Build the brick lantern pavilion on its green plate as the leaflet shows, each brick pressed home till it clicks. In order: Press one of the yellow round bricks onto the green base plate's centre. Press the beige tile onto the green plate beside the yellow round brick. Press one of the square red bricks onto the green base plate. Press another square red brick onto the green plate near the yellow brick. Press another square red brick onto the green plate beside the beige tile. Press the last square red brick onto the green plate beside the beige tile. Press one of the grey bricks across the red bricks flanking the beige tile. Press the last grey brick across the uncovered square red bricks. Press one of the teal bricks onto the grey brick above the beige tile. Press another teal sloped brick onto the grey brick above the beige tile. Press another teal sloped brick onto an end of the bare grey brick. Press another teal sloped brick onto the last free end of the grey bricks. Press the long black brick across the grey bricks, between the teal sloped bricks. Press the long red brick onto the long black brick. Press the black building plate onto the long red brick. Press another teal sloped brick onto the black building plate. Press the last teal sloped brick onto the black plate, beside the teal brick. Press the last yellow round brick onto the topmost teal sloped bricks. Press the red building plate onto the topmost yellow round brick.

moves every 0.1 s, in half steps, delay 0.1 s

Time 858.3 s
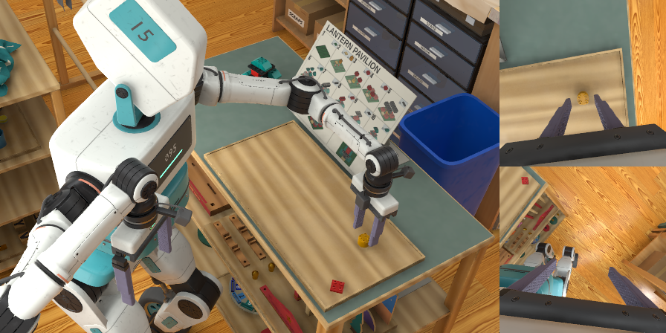C544 R460774450500600500458500409128e411736400 L587840532500600500549500413056e545774594

L502528499
L500520500500500500486
L500512500
L500508500
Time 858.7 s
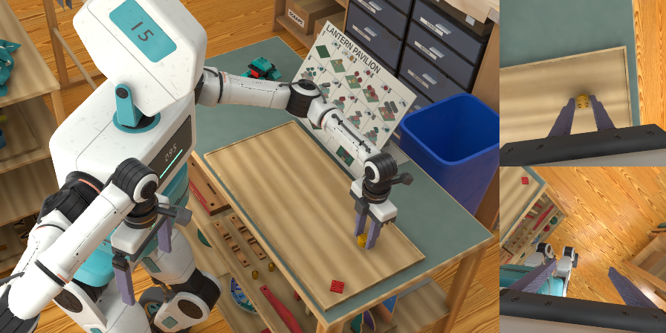C544 R460774450500600500458500409128e411736400 L587846532500600501549500413038e544776593

hold
hold
L500500500500500500462
hold
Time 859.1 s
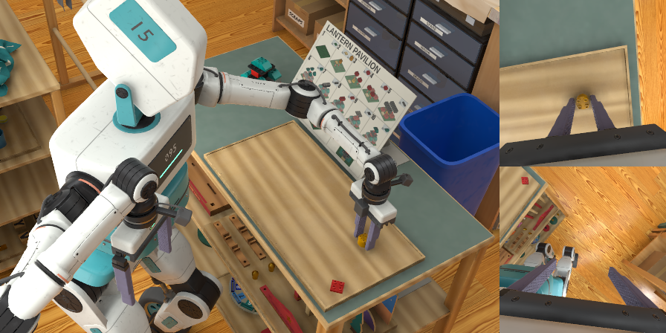C544 R460774450500600500458500409128e411736400 L587846532500600501549500413031e544777593

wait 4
L500492500
L500478500
L501452502e504472507
L500426504500498500500
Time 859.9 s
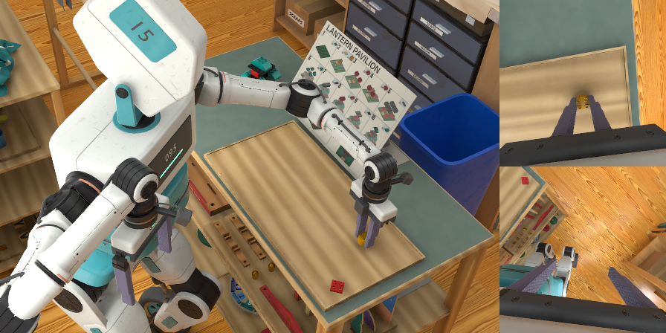C544 R460774450500600500458500409128e411736400 L587844532500600500549500413030e545776593

L494410515
L488406527501496502500
L480412546
L475424562500496500500
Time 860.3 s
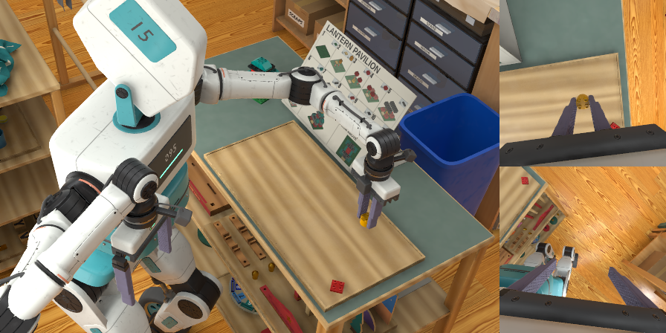C544 R460774450500600500458500409128e411736400 L586826535501600500551500414030e545768597

L469444580500494500500
L465462589
L464478594500496504500e462488588
L461488598500496504500
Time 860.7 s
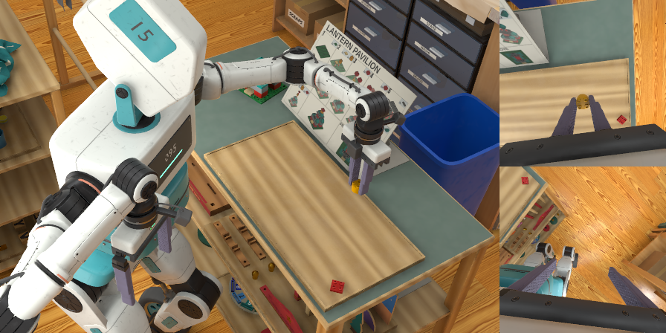C544 R460774450500600500458500409128e411736400 L580812551502600500553499415030e541764613

L461494598501496502500
L461500598501496502500
L461502598501496502500
L459502599501494502500
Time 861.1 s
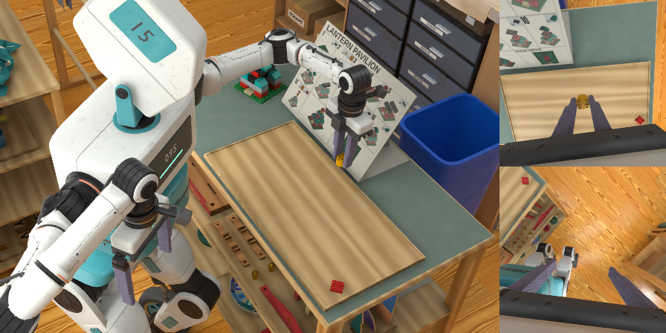C544 R460774450500600500458500409128e411736400 L571810573501600500556499417030e529762633

L461500598
L461500598501496502500
L461500598501496502500
L461500598501496502500
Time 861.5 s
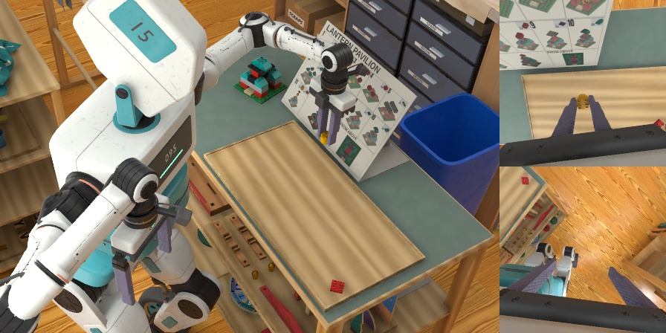C544 R460774450500600500458500409128e411736400 L562811595501600500559500419030e512760648

L461500598501496502500
L463500597500496500500
L463500597500494500500
L461500598e419490519
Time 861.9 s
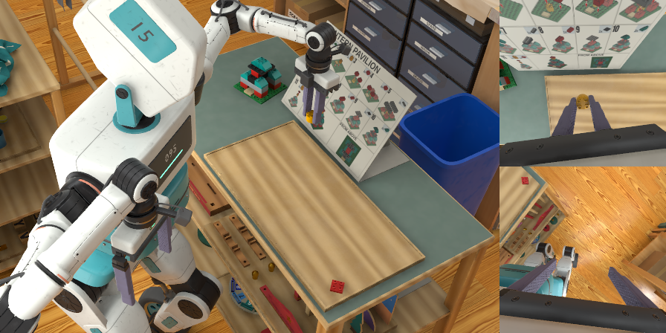C544 R460774450500600500458500409128e411736400 L554810616500600500561499421030e492756657

L461500598503496501500e425494513
L463500597503494501500e429494508
L463500597e437494503
L461500598500496500500e443496500
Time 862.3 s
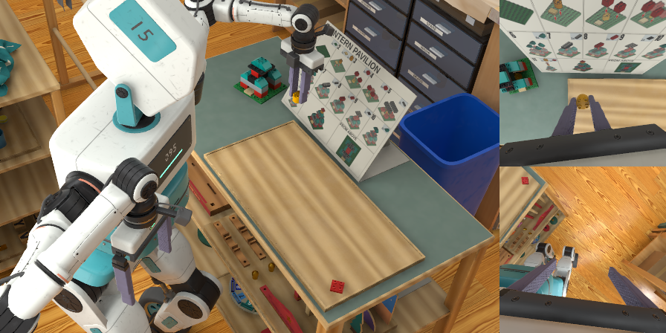C544 R460774450500600500458500409128e411736400 L545811638500600500564500423030e474754661

L461500598500496500500
L461500598502496499500
L463500597503494501500
L463500597
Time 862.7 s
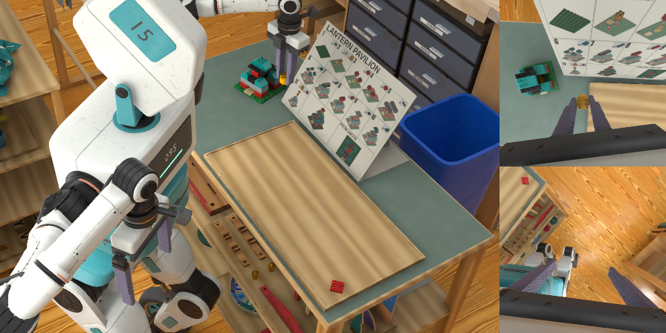C544 R460774450500600500458500409128e411736400 L537811659501600499566499425030e462753660

L461502598503496501500
L461504598502494499500
L462508595e490506499
L465514589503496501500e501510502
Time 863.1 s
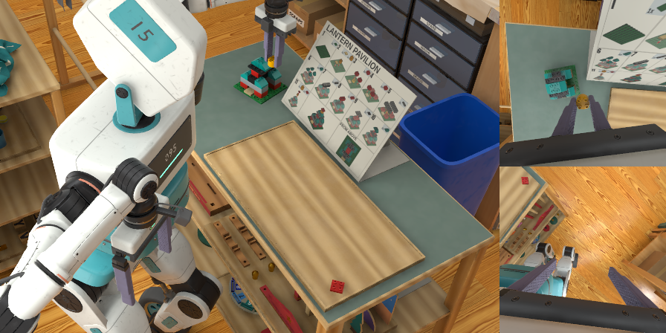C544 R460774450500600500458500409128e411736400 L528811681500600500569499428030e457752660

L474522572503496501500
L483526551
L491522526
L498516508
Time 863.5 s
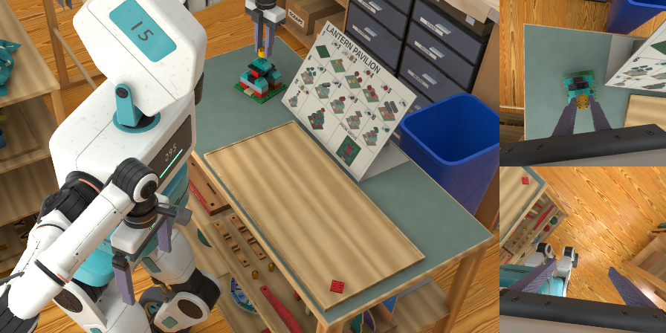C544 R460774450500600500458500409128e411736400 L522815697500600500571500429030e457754660

L500514500
L500512500500498500500
L500508500
L502504499
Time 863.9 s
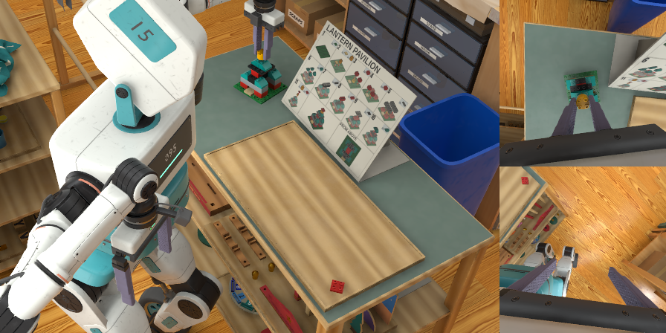C544 R460774450500600500458500409128e411736400 L522819698500600501571500430030e457755660

hold
hold
hold
L500506500
L501512502
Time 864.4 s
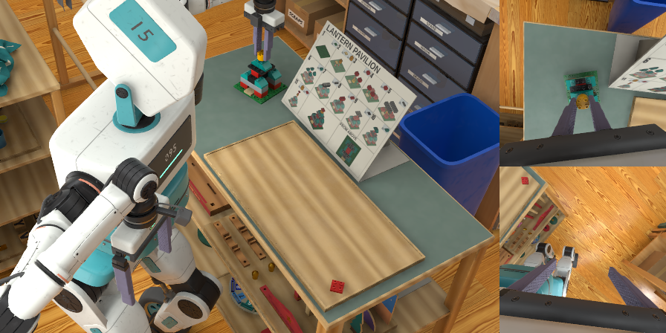C544 R460774450500600500458500409128e411736400 L522819698500600500571500430030e457755660

L501512502
L500510500
hold
hold
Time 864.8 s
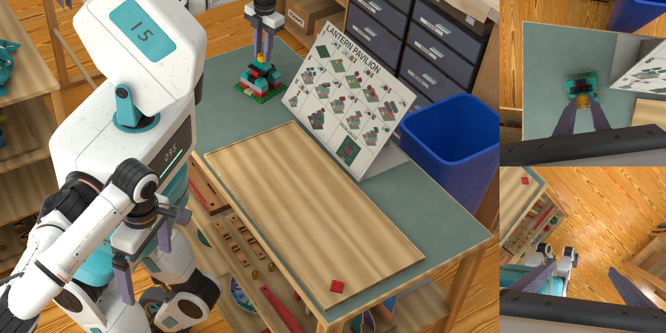C544 R460774450500600500458500409128e411736400 L522821698500600501571500430030e457755660

hold
L498506501
L497504502
hold
hold
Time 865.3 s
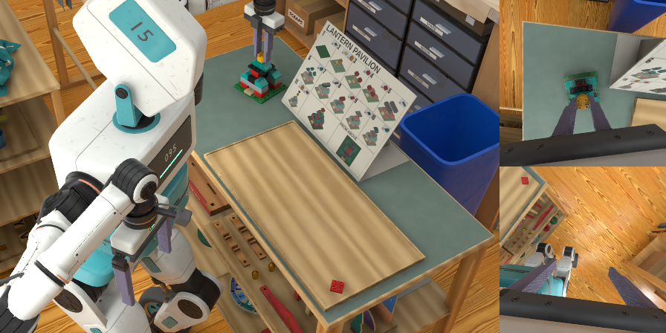C544 R460774450500600500458500409128e411736400 L522821698501600501571500430030e457755660

hold
L501502502
L501504502
hold
L500506500
hold
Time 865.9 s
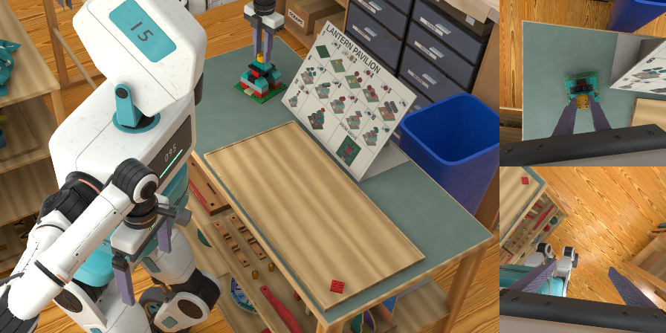C544 R460774450500600500458500409128e411736400 L522821699500600500571500430030e457756660

hold
L500514500
L500520500
L501520502
hold
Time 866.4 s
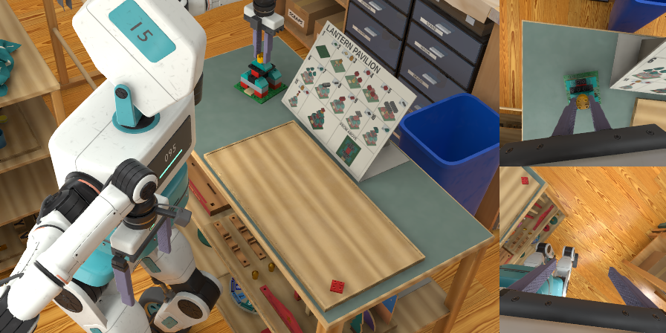C544 R459774449500600500458500409128e411736400 L522822699501600501571500430030e457756660

L501510502
L500504500
L500502500
hold
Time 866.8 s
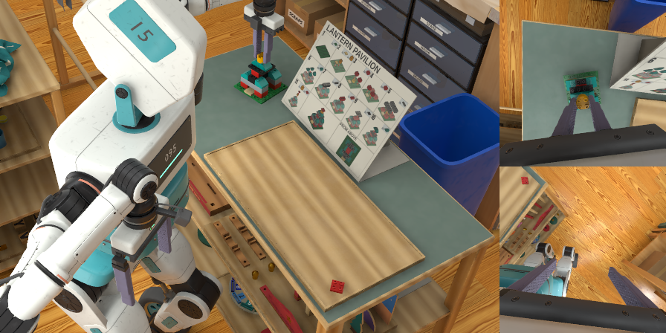C544 R460774450500600500458500409128e411736400 L522822699501600501571500430030e457756660

hold
L500502500500502500510
hold
hold
hold
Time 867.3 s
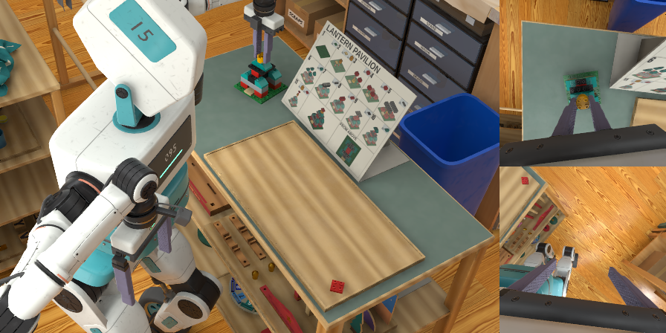C544 R460774450500600500458500409128e411736400 L522822699501600501571500430030e457756660

hold
hold
L500496500
L501488502
L502472492
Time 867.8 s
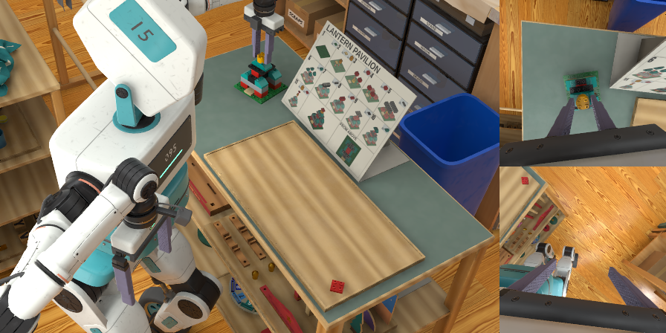C544 R460774450500600500458500409128e411736400 L522822699501600501571500429040e457756660

L505452476500504500500
L511450450500508500500
L516466419498512501500
L520482401498514501503
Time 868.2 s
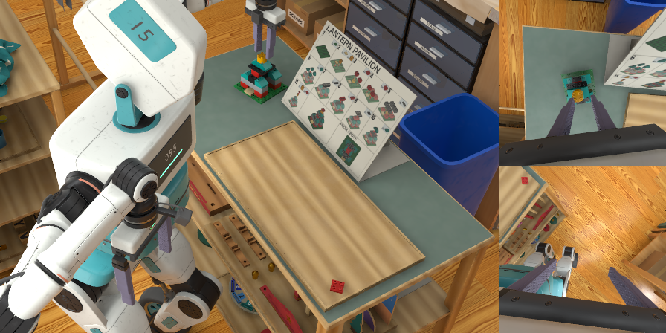C544 R460774450500600500458500409128e411736400 L523813693501600501569500427040e455753659

L524492397500514500500
L523496395498514501504e505506502
L523498395498514501500
L523500395497514499500
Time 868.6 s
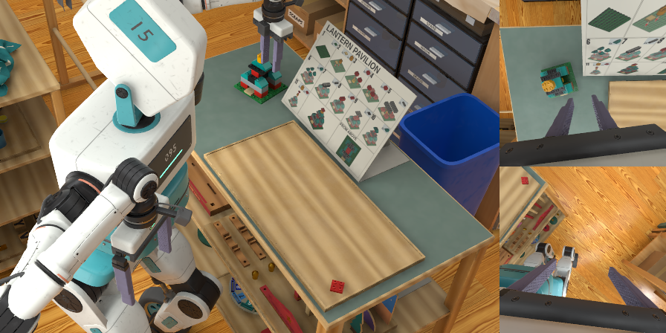C544 R460774450500600500458500409128e411736400 L528810671500600501560501420044e454752659

L522502393497514499500
L523502395498514501503
L525500394498514501500e545504507
L523500395497516499500e551510505
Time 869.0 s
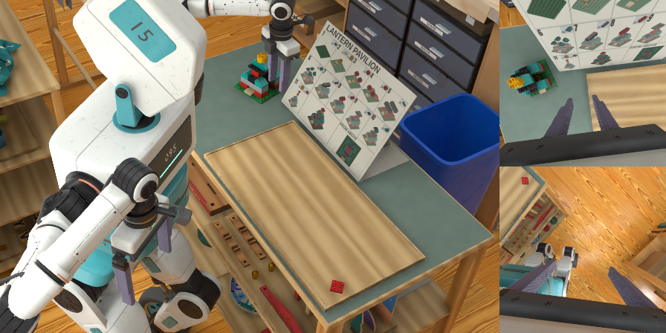C544 R460774450500600500458500409128e411736400 L533810648500600501551501414047e459752660

L523500395497516499500e564510503
L523500395498514501500
L523502395498514501500
L522502396498514501504
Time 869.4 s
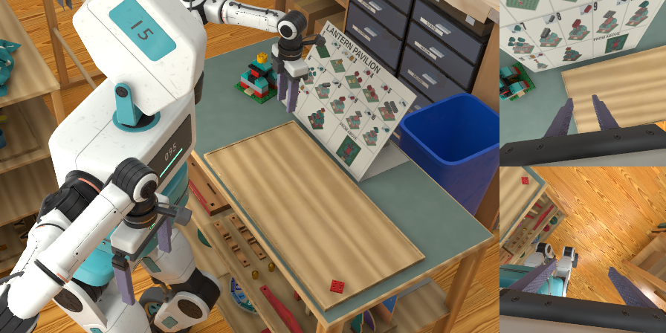C544 R460774450500600500458500409128e411736400 L538810624500600501541501409047e474754661

L523500395497514499500
L523500395497514499505
L523500395498514501500
L524500397500514500500
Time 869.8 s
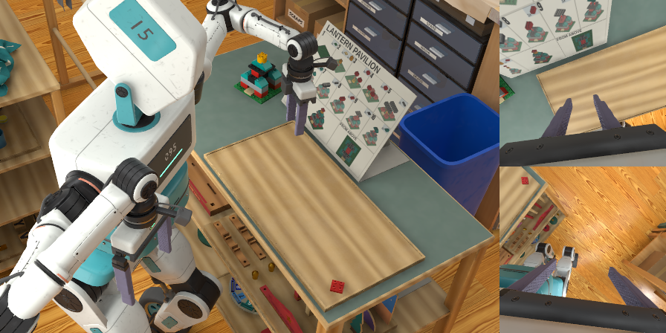C544 R460774450500600500458500409128e411736400 L543811601500600501531500405052e495756657

L522500398499514498500
L522500396497516499503
L523500395498516501500
L523500395500514500500
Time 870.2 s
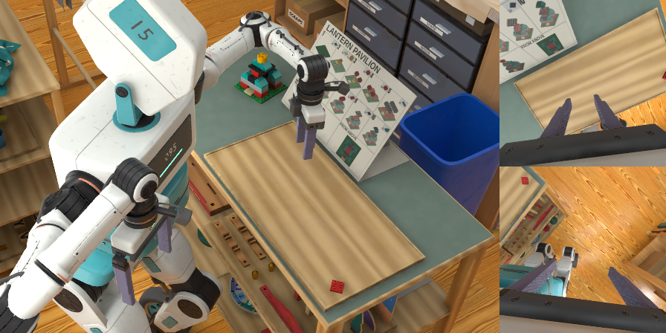C544 R460774450500600500458500409128e411736400 L548810578500600500520500402055e518760644

L522502396499514498500
L524500397499514498500e563504416
L524500397497514499500e557498406
L523500395497514499500e547490409
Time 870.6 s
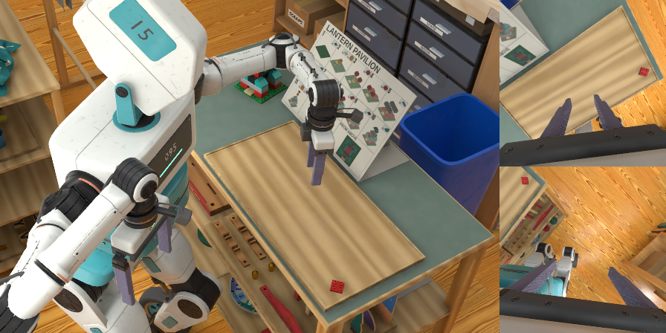C544 R460774450500600500458500409128e411736400 L553811555500600501509501400055e535763624

L522500396499514498500e540480408
L522500398499514498500e532480406
L524504397497516499500e525492406
L524510397497516499500e517500401
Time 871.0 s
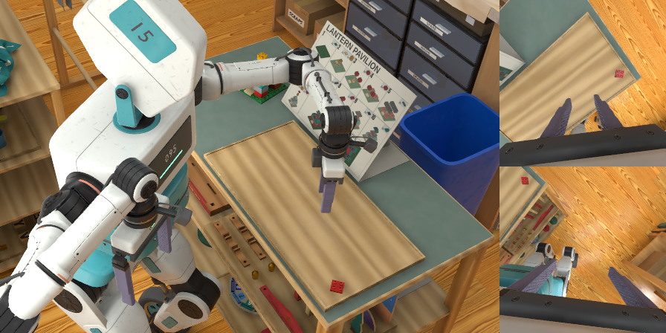C544 R460774450500600500458500409128e411736400 L558811531500600501499501400055e544760603

L522518398499514498500
L521532403499514498500
L520550410497514499500
L519566425497514499500
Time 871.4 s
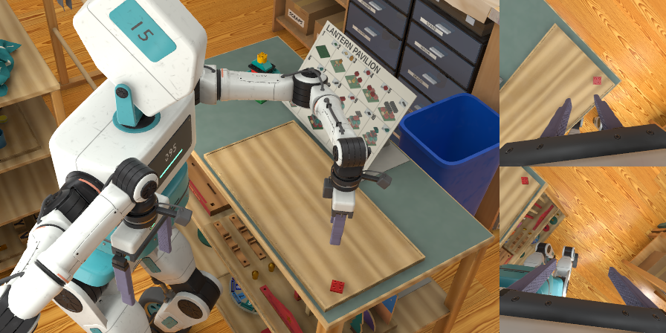C544 R460774450500600500458500409128e411736400 L563815509499600501487501401055e547761580

L514582444499514498500
L508584466499512498500
L505574484497510499500
L504554495
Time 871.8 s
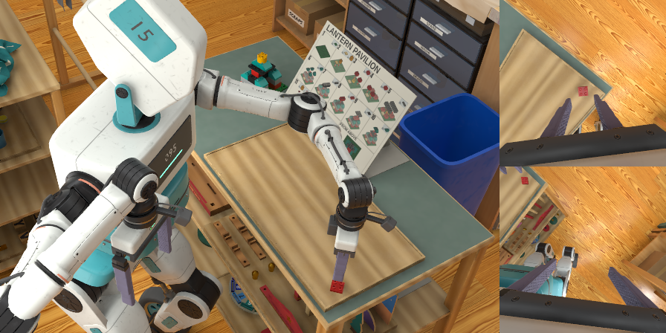C544 R460774450500600500458500409128e411736400 L566831496499600501477501403055e545768567

L502530499499502498500e499508503
L501516502
L501508502
L501508502
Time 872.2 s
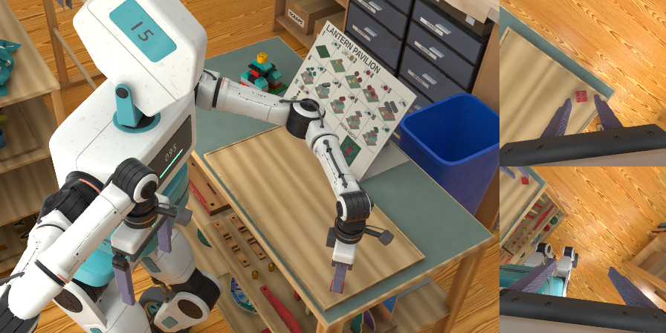C544 R460774450500600500458500409128e411736400 L566839495500600501475501403055e544771567

hold
hold
hold
L501506502500504500487
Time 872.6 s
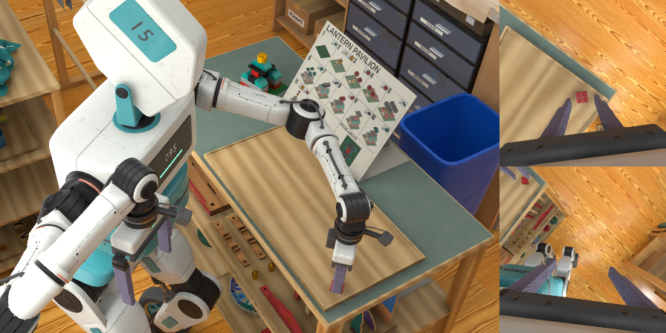C544 R460774450500600500458500409128e411736400 L566840495500600501475501403055e544771567

L502512503
L501520502500502500500
L500526500
L498526501
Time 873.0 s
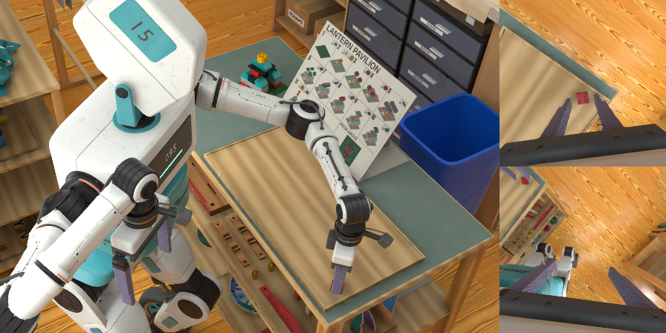C544 R460774450500600500458500409128e411736400 L567842496500600501473501404053e544773567

L498522501500500500494
L500516500
hold
L500504500
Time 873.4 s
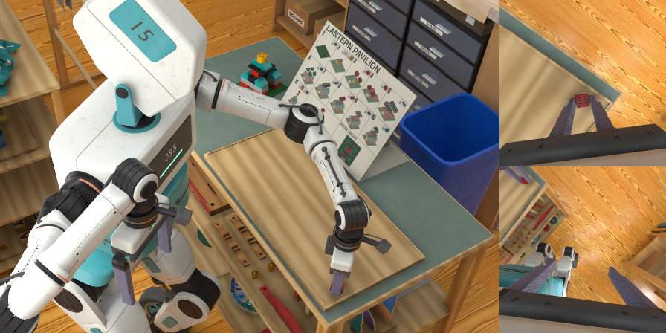C544 R460774450500600500458500409128e411736400 L566847496500600501473500404036e544775567

L500502500500500500464
hold
hold
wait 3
L500492500
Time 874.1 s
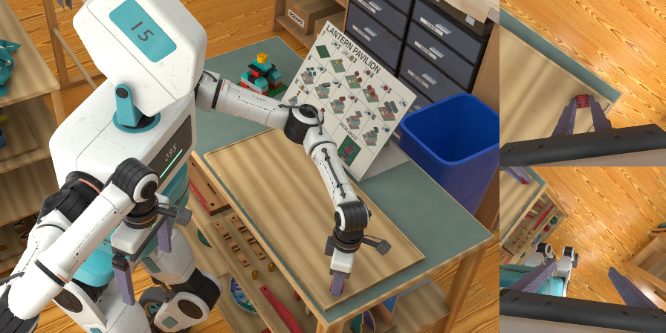C544 R460774450500600500458500409128e411736400 L566848496500600501473500404030e544775567

L500480500
L500452500500498500500
L499424503500494500500
L498404513500490500500e509452520
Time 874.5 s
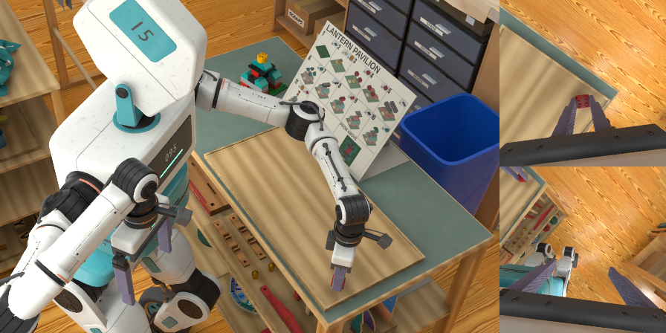C544 R460774450500600500458500409128e411736400 L566840496500600500474500403030e544773567

L495398524500488500500e510448529
L490402540501486502500e508456539
L487412558501486502500e508464551
L483430576501486502500e506474572
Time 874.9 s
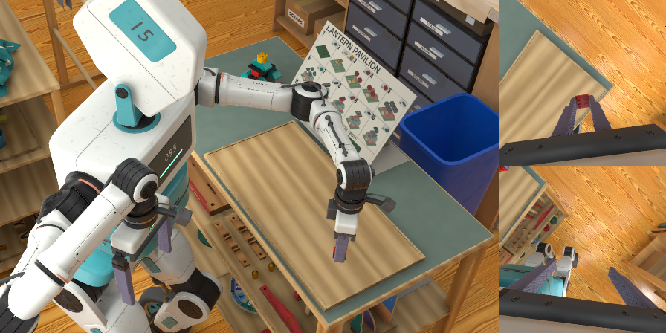C544 R460774450500600500458500409128e411736400 L565818503501600500483500401030e546763573

L480448590501484502500e502484584
L478466600501484502500e494478595
L478480604501486502500e486472602
L476492608502486503500
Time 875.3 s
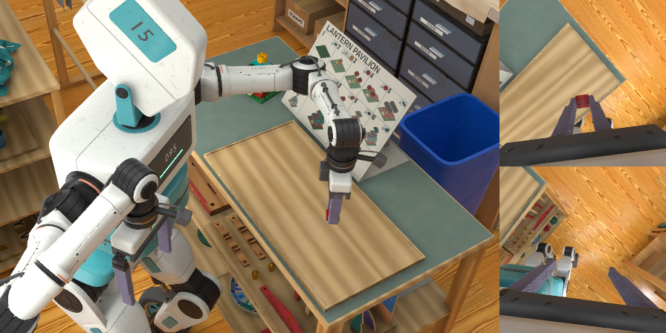C544 R460774450500600500458500409128e411736400 L561808523501600499495500400030e546757592

L476498608502486503500
L476502608501484502500
L476502608501484502500
L474502609501486502500
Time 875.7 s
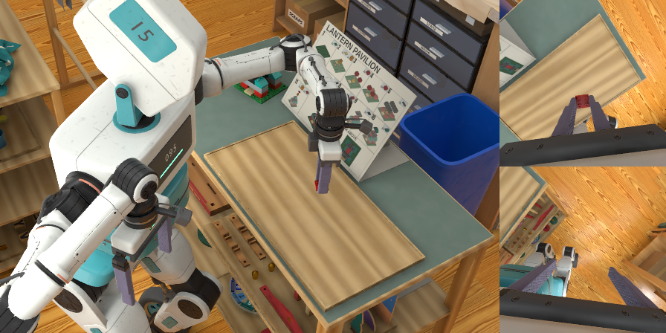C544 R460774450500600500458500409128e411736400 L555807547501600499506499400030e540757615

L476502608501486502500
L476502608502486503500
L476502608502486503500
L476502608501484502500
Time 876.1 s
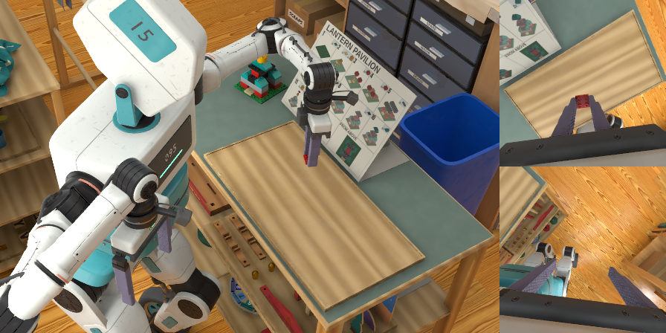C544 R460774450500600500458500409128e411736400 L550807570500600499517499401030e526758636

L476502608501484502500
L477500605503486501500
L477500605503486501500
L476500608502486499500
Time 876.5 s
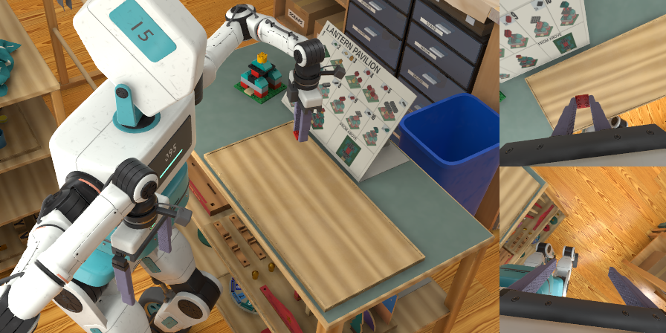C544 R460774450500600500458500409128e411736400 L545807594500600500528500404030e505758652

L476500608500486500500
L478500607501484502500e408506524
L477500605503484501500e416500513
L477500605503486501500e413476508
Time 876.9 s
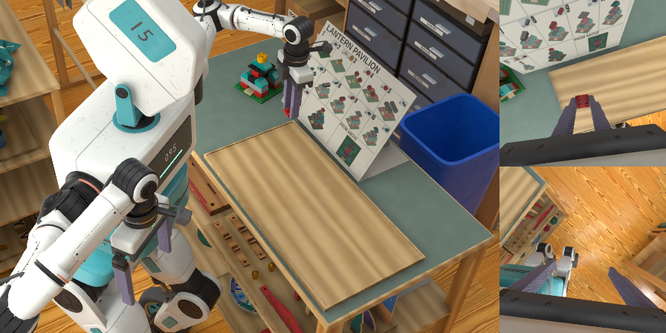C544 R460774450500600500458500409128e411736400 L540807618500600499539499408030e482758660

L476500608503486501500
L478500607502484499500e427476497
L478500607502484499500e437476494
L478498607502486499500e450484494
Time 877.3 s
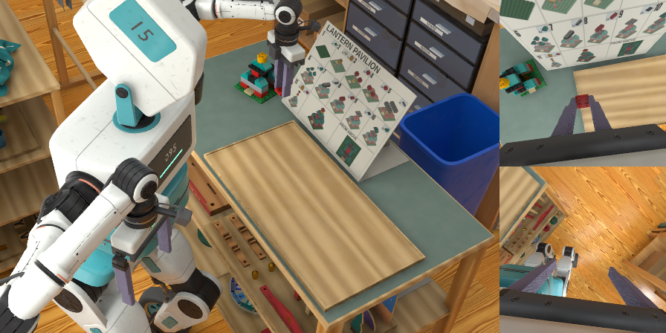C544 R460774450500600500458500409128e411736400 L534807641500600499549500413030e464754661

L478500607502486499500
L477500605501486502500
L475500606501486502500
L476502608502484499500
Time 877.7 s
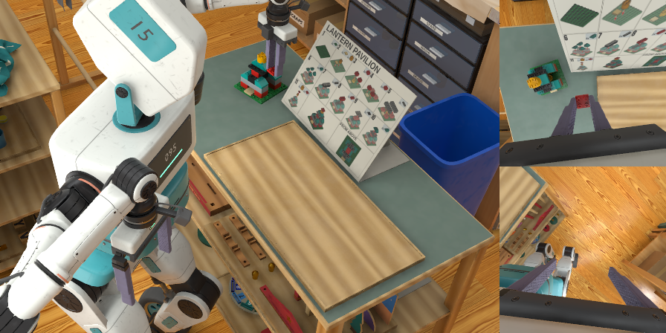C544 R460774450500600500458500409128e411736400 L529807665499600499558499419030e456751659

L478506607502484499500
L478510604503486501500
L482514598503486501500
L484520578503488501500
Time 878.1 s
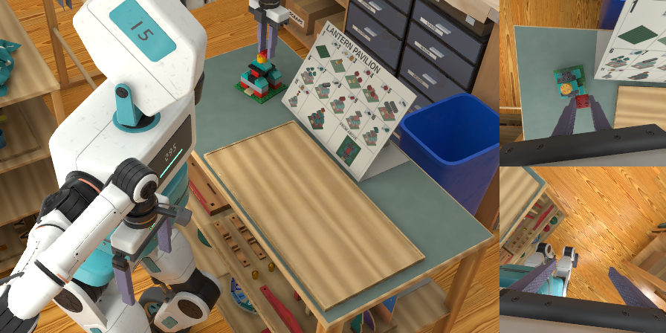C544 R460774450500600500458500409128e411736400 L524808688500600499567499426030e455750659

L489526554503492501500
L495524528
L500518509502498499500
L502514499
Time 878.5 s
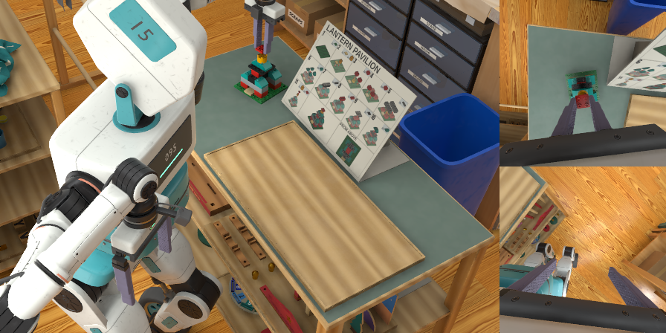C544 R460774450500600500458500409128e411736400 L522813699499600500571500430030e458751660

L502512499
L500508500
L500504500
hold
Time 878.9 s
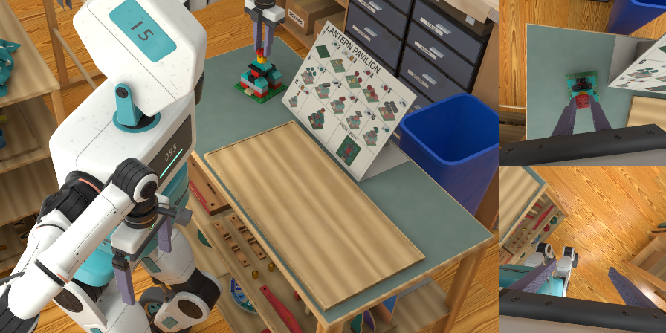C544 R460774450500600500458500409128e411736400 L522816699500600500571500430030e458752660

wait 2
L500506500
L500512500500502500500
L502512499
L500510500
